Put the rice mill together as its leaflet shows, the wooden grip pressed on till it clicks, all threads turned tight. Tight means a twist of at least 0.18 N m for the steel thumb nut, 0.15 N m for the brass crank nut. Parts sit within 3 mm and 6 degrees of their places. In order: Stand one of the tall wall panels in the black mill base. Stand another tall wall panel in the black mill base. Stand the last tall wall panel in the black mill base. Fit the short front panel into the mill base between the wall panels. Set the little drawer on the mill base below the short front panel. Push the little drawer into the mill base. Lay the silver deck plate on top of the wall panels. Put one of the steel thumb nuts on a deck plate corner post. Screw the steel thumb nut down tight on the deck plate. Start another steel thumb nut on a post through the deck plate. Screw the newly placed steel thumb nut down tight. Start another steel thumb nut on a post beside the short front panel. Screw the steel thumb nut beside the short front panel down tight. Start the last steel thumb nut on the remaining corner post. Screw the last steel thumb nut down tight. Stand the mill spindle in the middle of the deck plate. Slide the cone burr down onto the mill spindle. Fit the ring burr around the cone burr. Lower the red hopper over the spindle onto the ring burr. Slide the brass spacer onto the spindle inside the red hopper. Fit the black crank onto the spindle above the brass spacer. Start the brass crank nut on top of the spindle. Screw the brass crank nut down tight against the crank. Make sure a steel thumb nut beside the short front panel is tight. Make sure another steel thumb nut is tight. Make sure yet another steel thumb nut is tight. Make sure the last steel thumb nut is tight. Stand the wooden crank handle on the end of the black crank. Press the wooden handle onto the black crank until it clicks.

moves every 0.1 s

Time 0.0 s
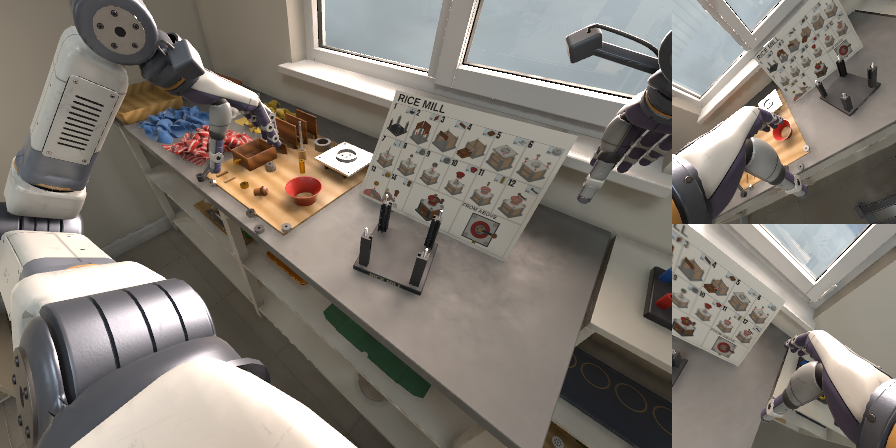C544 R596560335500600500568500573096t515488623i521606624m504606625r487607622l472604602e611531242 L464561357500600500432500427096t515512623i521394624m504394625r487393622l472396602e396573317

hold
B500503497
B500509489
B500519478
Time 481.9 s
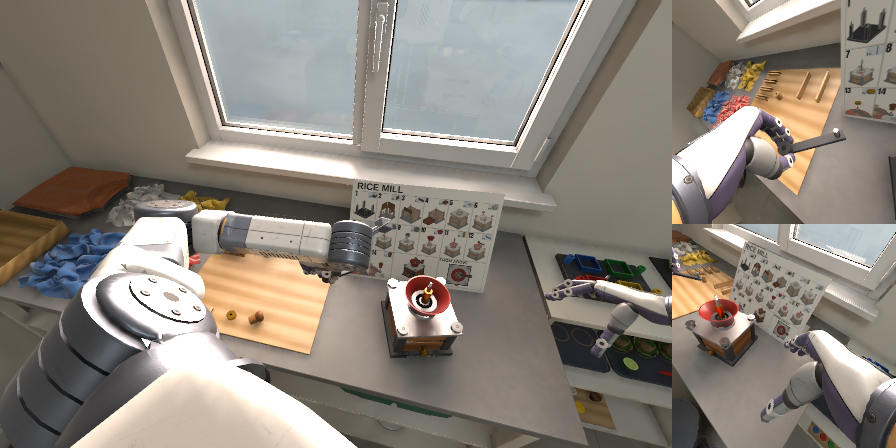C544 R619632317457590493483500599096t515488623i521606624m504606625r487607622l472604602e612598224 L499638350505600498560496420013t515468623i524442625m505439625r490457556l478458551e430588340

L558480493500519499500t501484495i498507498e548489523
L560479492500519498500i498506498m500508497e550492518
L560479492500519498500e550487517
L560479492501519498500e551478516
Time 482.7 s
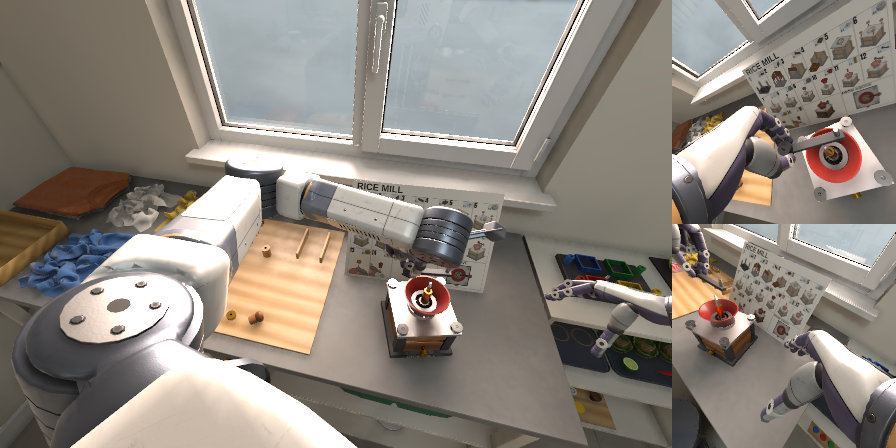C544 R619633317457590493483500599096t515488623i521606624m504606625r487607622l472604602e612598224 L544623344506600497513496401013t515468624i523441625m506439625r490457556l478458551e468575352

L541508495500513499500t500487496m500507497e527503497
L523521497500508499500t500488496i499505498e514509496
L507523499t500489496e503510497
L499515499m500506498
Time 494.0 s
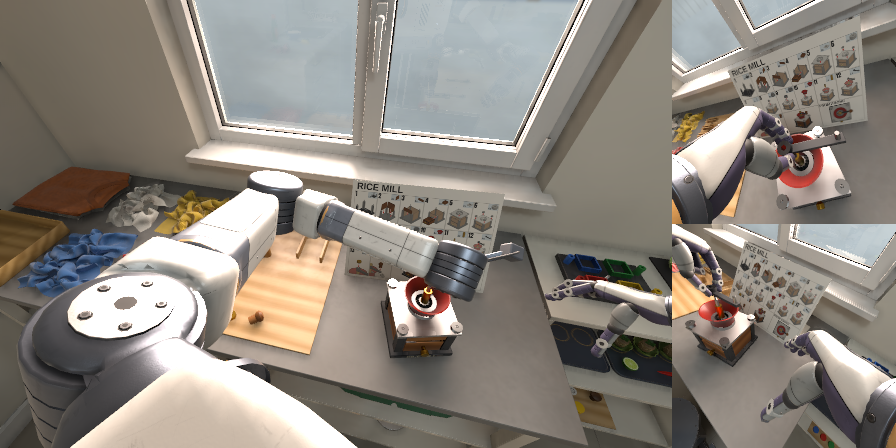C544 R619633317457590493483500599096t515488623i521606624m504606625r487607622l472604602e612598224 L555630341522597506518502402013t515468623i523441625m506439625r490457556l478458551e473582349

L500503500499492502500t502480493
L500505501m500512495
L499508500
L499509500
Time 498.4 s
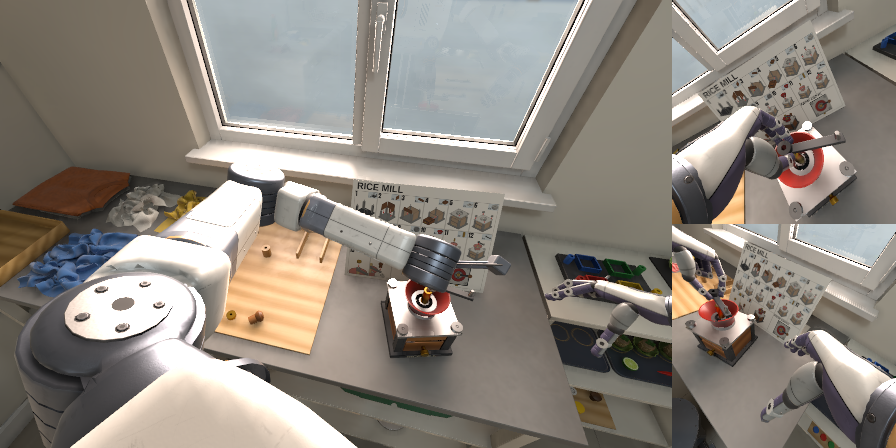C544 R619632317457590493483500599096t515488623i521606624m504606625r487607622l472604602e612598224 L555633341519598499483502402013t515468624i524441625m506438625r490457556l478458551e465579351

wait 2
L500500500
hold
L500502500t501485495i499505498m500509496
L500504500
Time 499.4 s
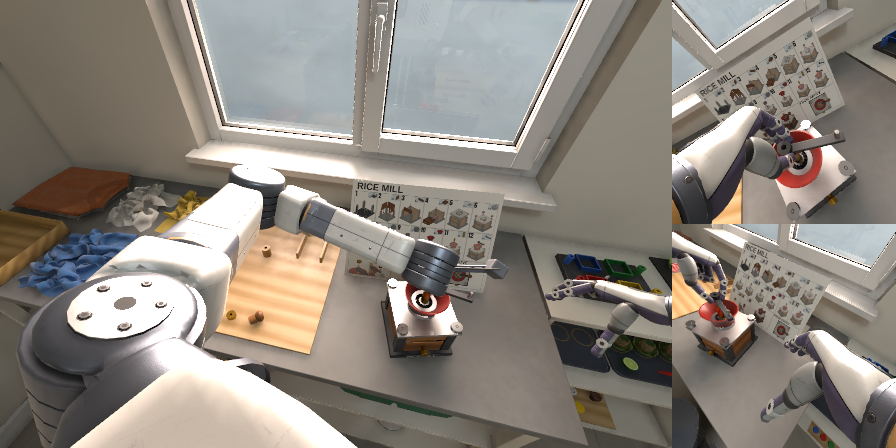C544 R619632317457590493483500599096t515488623i521606624m504606625r487607622l472604602e612598224 L555636342519598499483502402013t515468624i524441625m506439624r490457556l478458551e465580350

Lt501480492i498508497m500512495
Lt501479492i498509497
hold
hold
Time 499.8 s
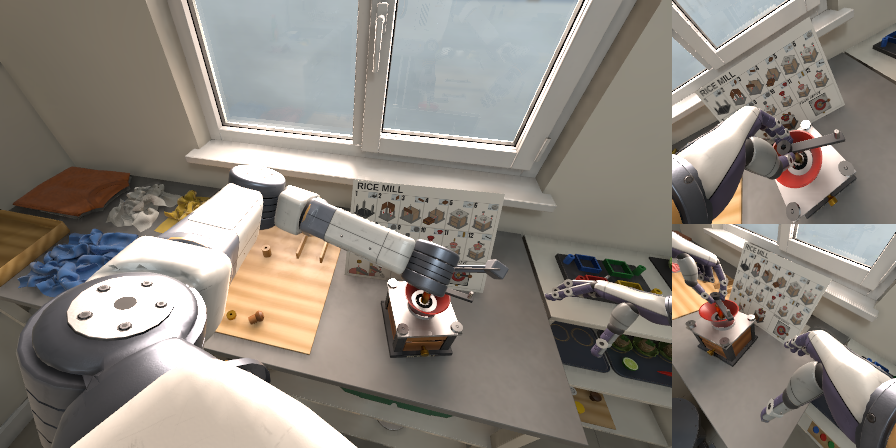C544 R619632317457590493483500599096t515488623i521606624m504606625r487607622l472604602e612598224 L555636342519598499483502402012t516467623i523441625m506439624r490457556l478458551e465580350

L499500500
L499496500t500481493i499508497
L499492500
L500489500t500482494m500511496
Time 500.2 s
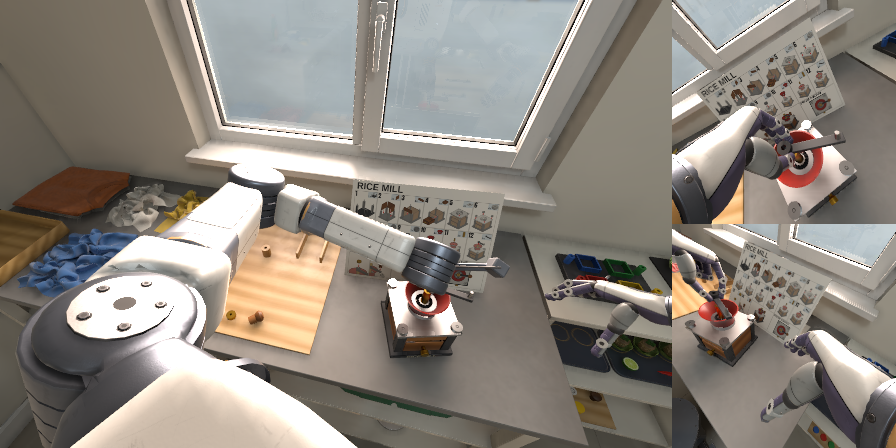C544 R619632317457590493483500599096t515488623i521606624m504606625r487607622l472604602e612598224 L555634341519598499483502402012t515467623i524441625m506438625r490457556l478458551e465580350

L500487500t500483494i499506498m500510496
L500488500t500484495
L500492500t500485495i499505498m499509496e501493502
Lt500486495
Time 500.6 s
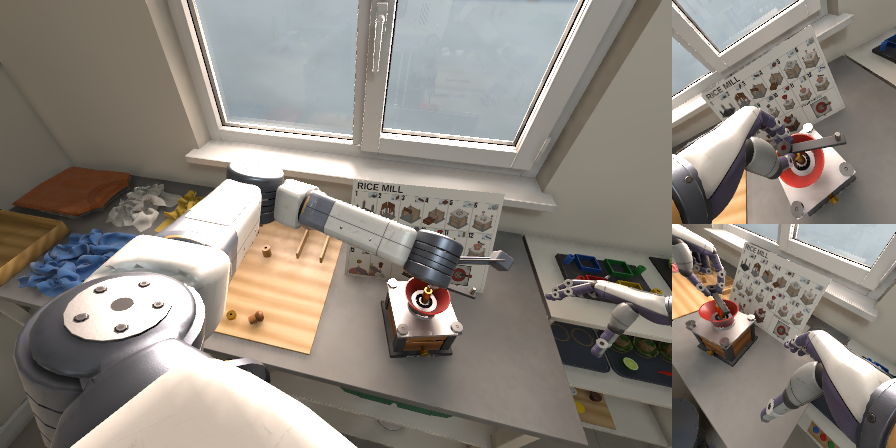C544 R619632317457590493483500599096t515488623i521606624m504606625r487607622l472604602e612598224 L555630341519598499483502402013t515468624i524441625m506438625r490457556l478458551e465578351

Lt500487496i499504499
Lt500485495i498505498m500510496
Lt501482494i498507498m500511496
L500499500500498500500t501481493m500511495
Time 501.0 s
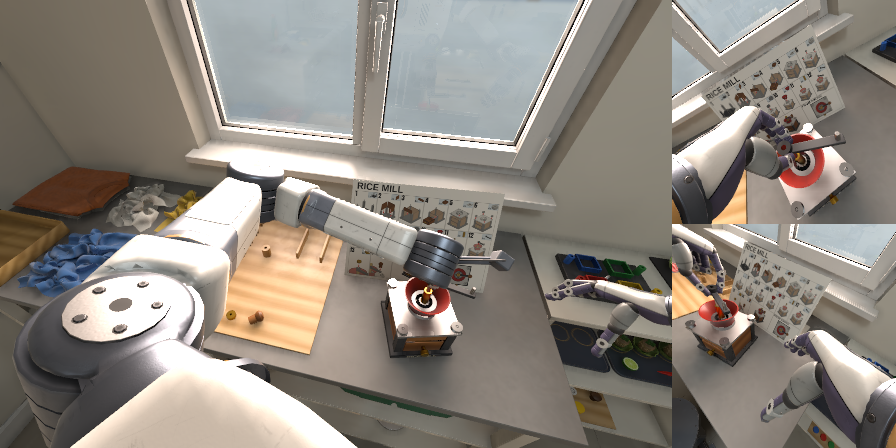C544 R619632317457590493483500599096t515488623i521606624m504606625r487607622l472604602e612598224 L555630341519598499483502402013t515468624i523441625m506438625r490457556l478458551e465577351

L500500500500494500500
L500500499500489501500
L500500499500485501500t501483494
L501499499500482501500
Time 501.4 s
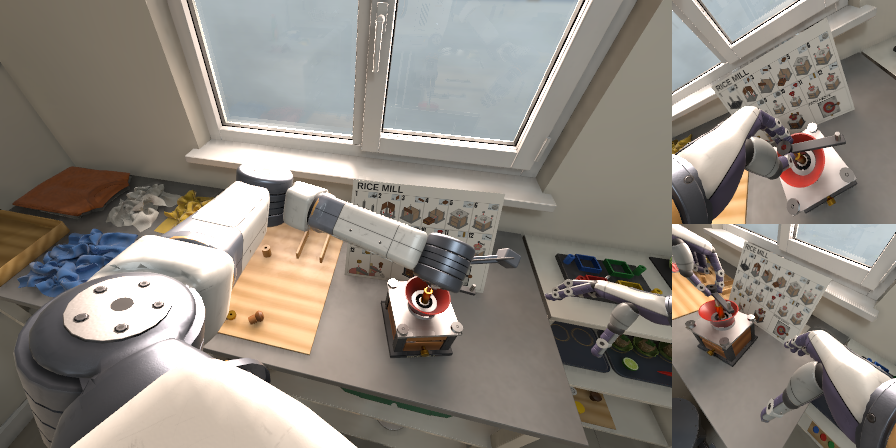C544 R619632317457590493483500599096t515488623i521606624m504606625r487607622l472604602e612598224 L555630341518598501495502400013t515468623i523441625m506438625r490457556l478458551e469579350

L501500499500480501500
L501500499500480501500t500484495i499506498m500510496
L500500498501481501500
L500500499501481501500t500485495e521502495
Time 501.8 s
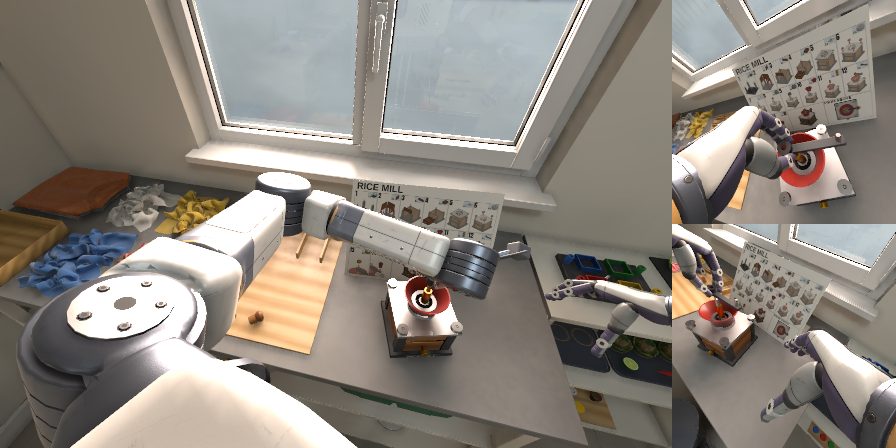C544 R619632317457590493483500599096t515488623i521606624m504606625r487607622l472604602e612598224 L555630341516599506524502403013t515468624i524441625m507438625r490457556l478458551e477583348

L500500499500481501500i499505498m499509496e523496496
L501500500500483501500t501486495e520492498
L500501499500487501500m499509497e515490500
L500502500500492501500t501484495m500510496e512490500
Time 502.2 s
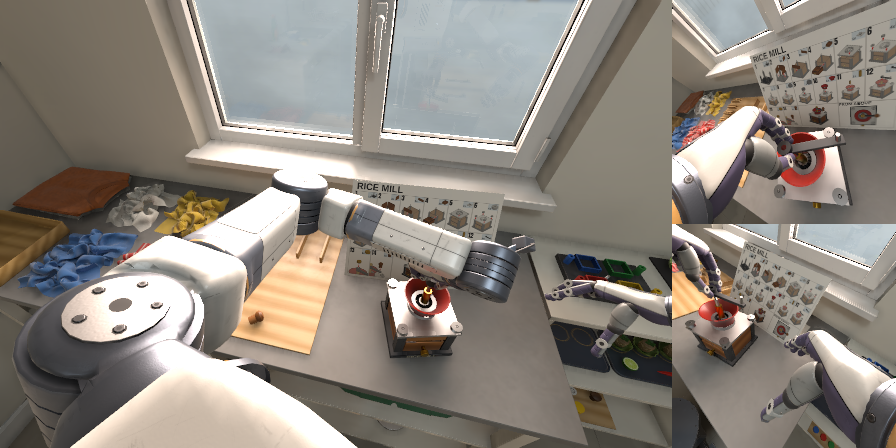C544 R619633317457590493483500599096t515488623i521606624m504606625r487607622l472604602e612598224 L555631341513599509543503410013t515468623i524441625m506438625r490457556l478458551e484581347

L500505500t501481494i499507498m500511496e506492501
L500507500t501480493i498508497m500512495e503497500
L499508500m499512495e501499500
L499507500t501483494i499506498m499511495
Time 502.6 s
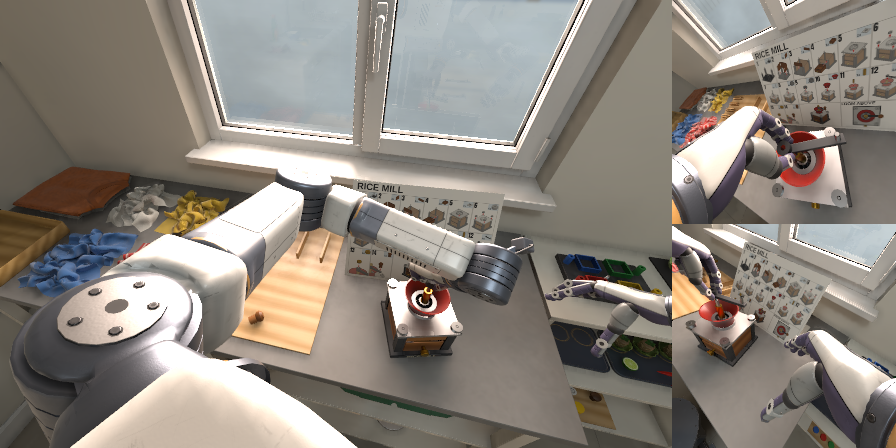C544 R619632317457590493483500599096t515488623i521606624m504606625r487607622l472604602e612598224 L555632341513599510545503411012t515468624i523442625m506438625r490457556l478458551e486578348

hold
hold
hold
L500502500t502482494i498506498
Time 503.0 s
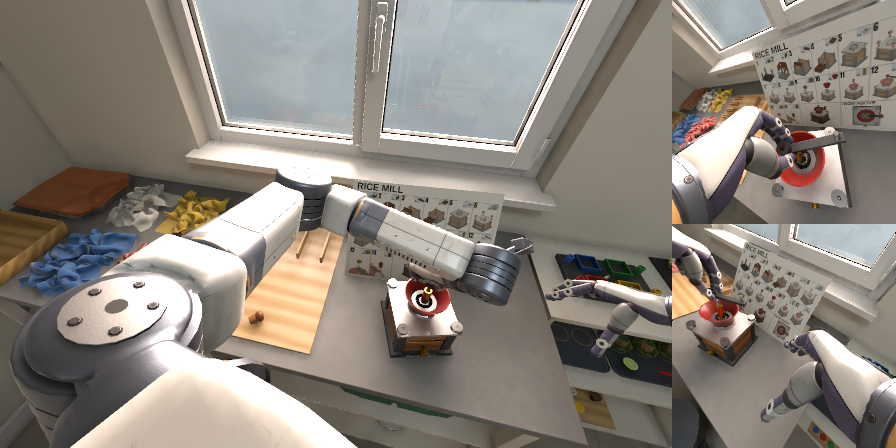C544 R619632317457590493483500599096t515488623i521606624m504606625r487607622l472604602e612598224 L555632341513599510545503411012t515468623i524442625m506438624r490457556l478458551e486578348

L500499500e501493502
L500496500t502481493e502488503
L500493501e502486503
hold
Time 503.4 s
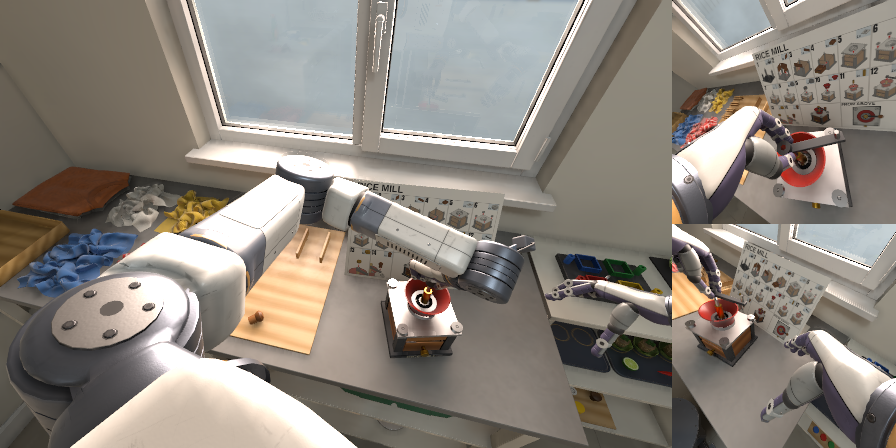C544 R619632317457590493483500599096t515488623i521606624m504606625r487607622l472604602e612598224 L555631341512599509545503411012t515467623i523441625m506438624r490457556l478458551e487575348

hold
Lt501482494
hold
hold
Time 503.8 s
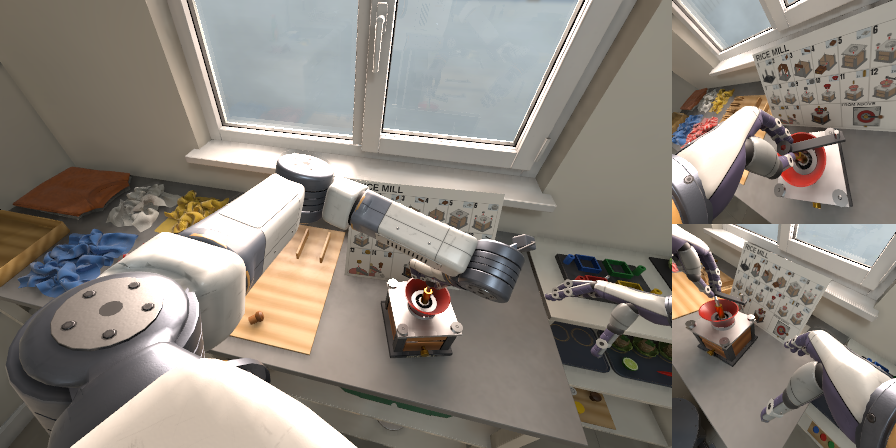C544 R619633317457590493483500599096t515488623i521606624m504606625r487607622l472604602e612598224 L555631341512599509545503411013t515468623i523441625m506438624r490457556l478458551e487574348

L500499500500504500500t500484495i499506498m500510497
L500499500499509501500
L499499500499515501500t500485495
L499499500498518501500t500486495i499505498m499508496
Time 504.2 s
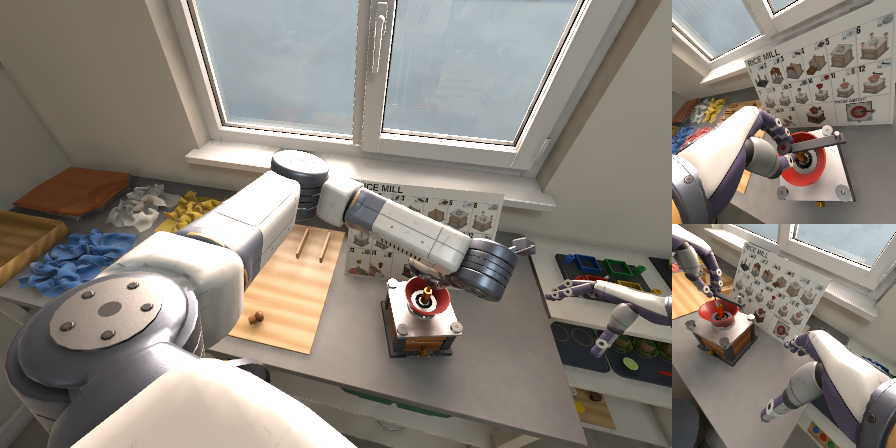C544 R619633317457590493483500599096t515488623i521606624m504606625r487607622l472604602e612598224 L555631341512599507532502405013t515468624i524441625m507438625r490457556l478458551e485573349

L499499500498519501500t500488496i499504498m499507497
L500499500498520502500t500489497
L500499499498520502500t500485495i499505498m500510496e485490505
L500499500498520502500t501481494i499507498m500511496
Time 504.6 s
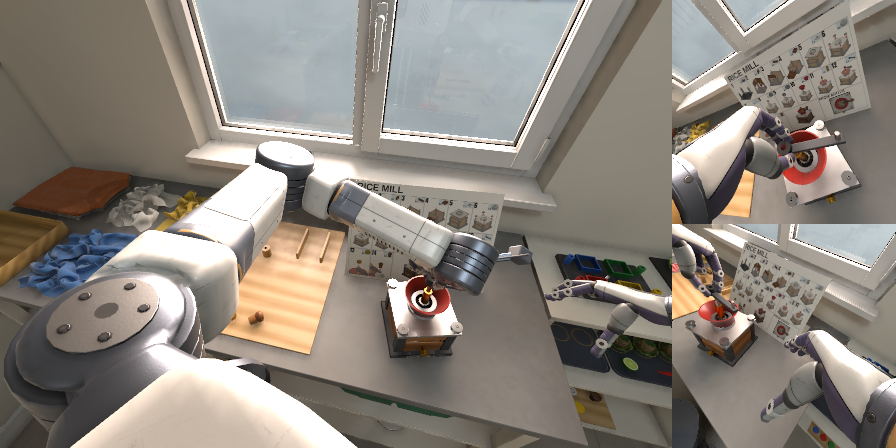C544 R619633317457590493483500599096t515488623i521606624m504606625r487607622l472604602e612598224 L555630341511599502510501400013t515468624i524441625m506438625r490457556l478458551e479570351

L500498500497520501500t501480493i499508498m500512495
L500499500497520501500
L500499500498520501500t501482493i498507497m499512495
L500499500498519502500t501485495i498506498m499510497e485491503
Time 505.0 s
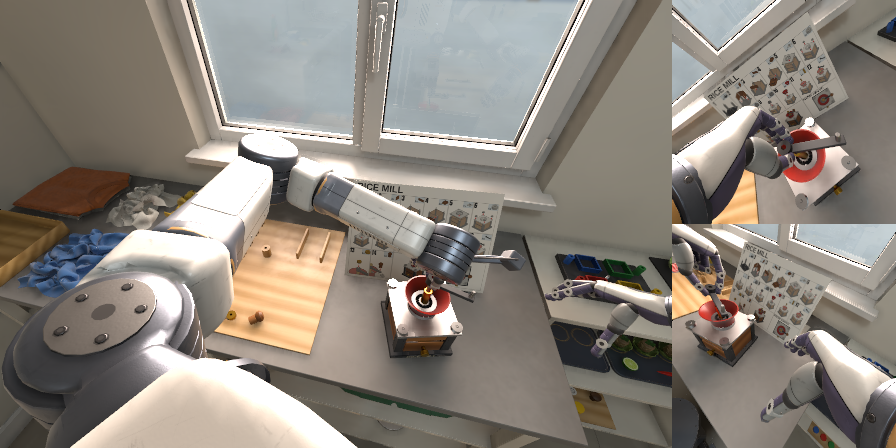C544 R619633317457590493483500599096t515488623i521606624m504606625r487607622l472604602e612598224 L555630340508600495480497402012t515467624i524442625m506438625r490457556l478458551e472568353

L500499500498515502500t501487496i499504499m499508497
L500499499499511501500m500509496
L500500499499506500500t500488496m500508496
Lt500490497i499504498m500507497
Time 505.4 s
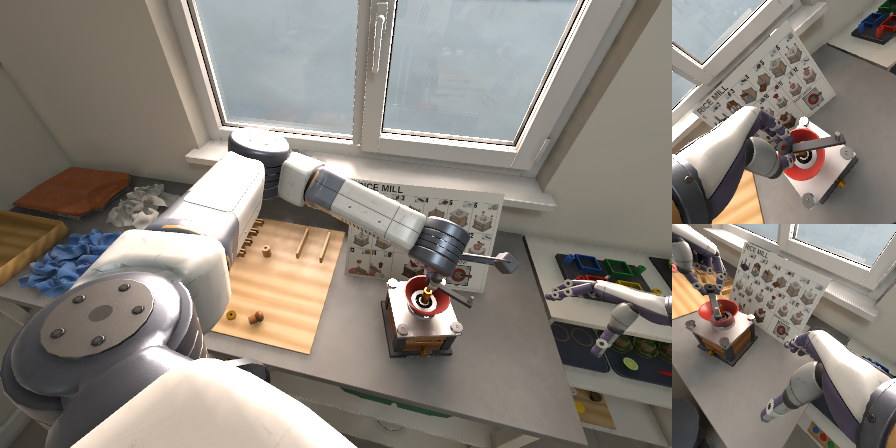C544 R619632317457590493483500599096t515488623i521606624m504606625r487607622l472604602e612598224 L554630340506600493467495406013t515468624i524441626m506438625r490457556l478458551e468565354

Lt499491497i499503498
hold
Lt500487496i499505499m500509497
L500500501499500500500t501480493i498508498m500512495
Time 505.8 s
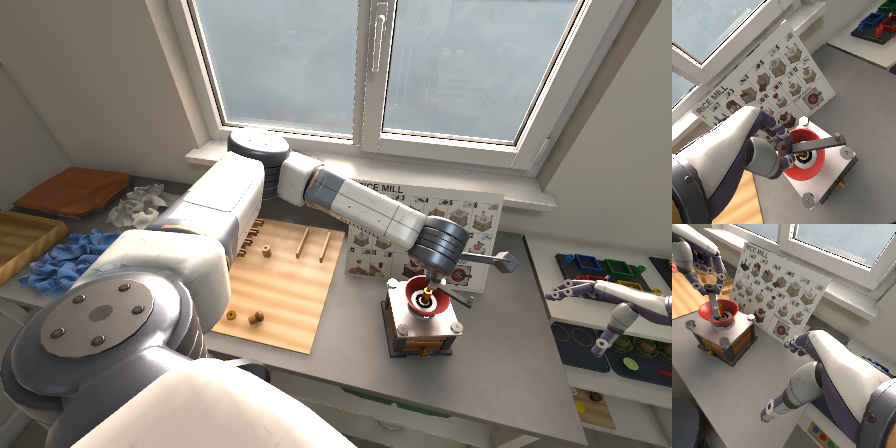C544 R619632317457590493483500599096t515488623i521606624m504606625r487607622l472604602e612598224 L554630340506600492467495406013t515468624i524441625m506438625r490457556l478458551e468565354

L501501502496499500500t502478492i498509497m500513495
L501501502493499500500t501479493i498508497m499512495
L501501502492499500500t501482493i499506497m499511495
L500501501494500500500t501483494i499505498m499509496
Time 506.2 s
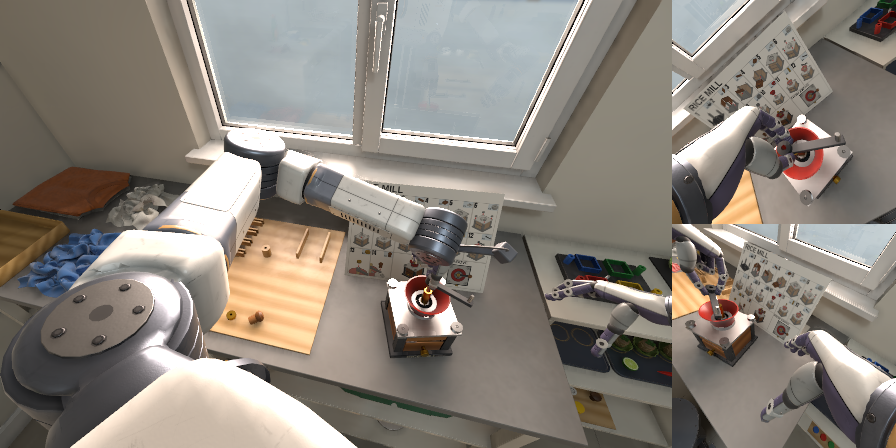C544 R619632317457590493483500599096t515488623i521606624m504606625r487607622l472604602e612598224 L555630341506599484468487406013t515467624i523441625m506438625r490457556l478458551e467565354

L500500501t501486495i499504498m500508496
L500499500499500500500t500487496m500509496
L500499500t500486495i499505498m500510496
Lt501483494i499507498m500511496
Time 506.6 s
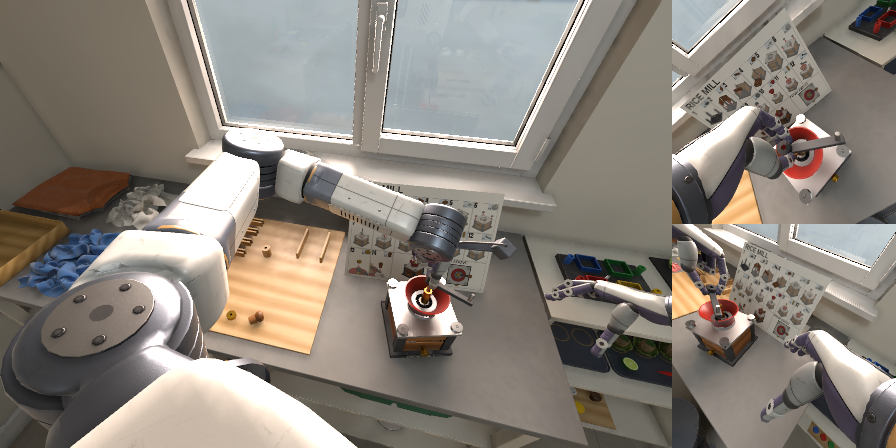C544 R619632317457590493483500599096t515488623i521606624m504606625r487607622l472604602e612598224 L555630341506598483468485406013t515468624i523441625m506438625r490457556l478458551e466565354

Lt501482493m500512495
L500501499497500500500t501480493i499508498
L500502499494500500500t501481493
L500504500494500500500
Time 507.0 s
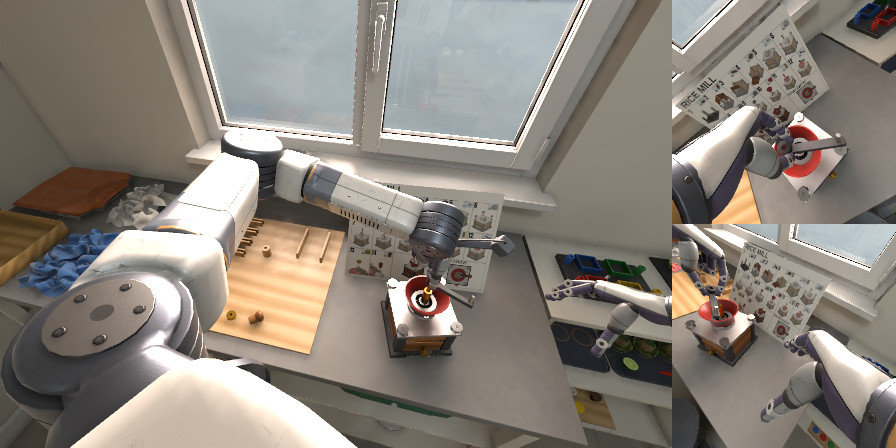C544 R619633317457590493483500599096t515488623i521606624m504606625r487607622l472604602e612598224 L555631340506597478468481407012t515467623i524442625m507438625r490457556l478458551e466566354

L500506500t501483495i498506498m499510496
L499507500t500485495i498505498m499509496
L499507500t500487496i499504498m499508497
L499507500i499503499
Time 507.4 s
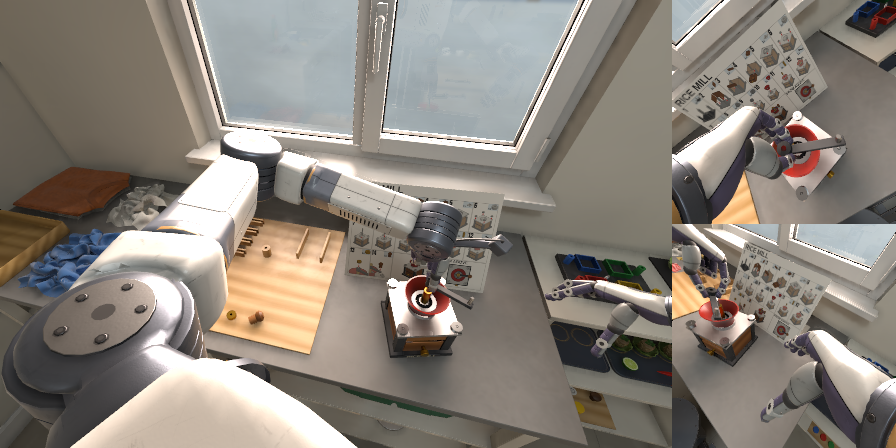C544 R619632317457590493483500599096t515488623i521606624m504606625r487607622l472604602e612598224 L555632341506597477468480407013t515468624i523442625m506439624r490457556l478458551e466567354

Lt501485495
Lt501482494i499504499m500509497
Lt501481493i499505498
Lt501480493m500510496
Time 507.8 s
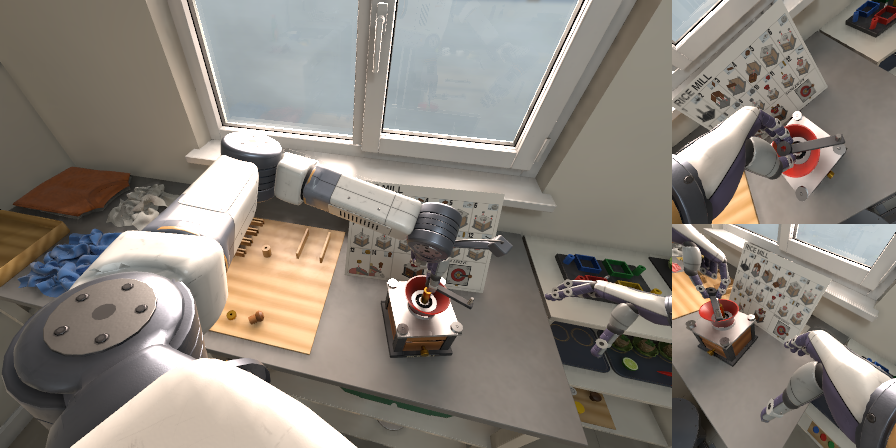C544 R619632317457590493483500599096t515488623i521606624m504606625r487607622l472604602e612598224 L555632341506597477468480407013t515469624i523443625m506439624r490457556l478458551e466567354

L499503500
L499499500t501479492i499506498m499511496
L499496500t501478492
L500493500
